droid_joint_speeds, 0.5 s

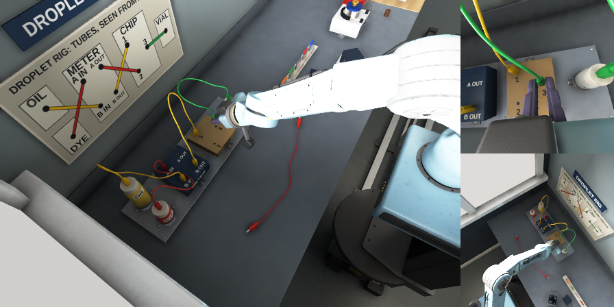R joints -50 48 -36 99 -14 -7 52, 684 247 925, 76 3 -65, 4 -100 -1, 12. Torso joints 496. Camera 351 619 1545, 32 -41 -85, -84 -54 -6

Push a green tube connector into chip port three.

[0.00, 0.01, 0.00, 0.00, 0.01, -0.01, 0.00, 1.00, 0.000]
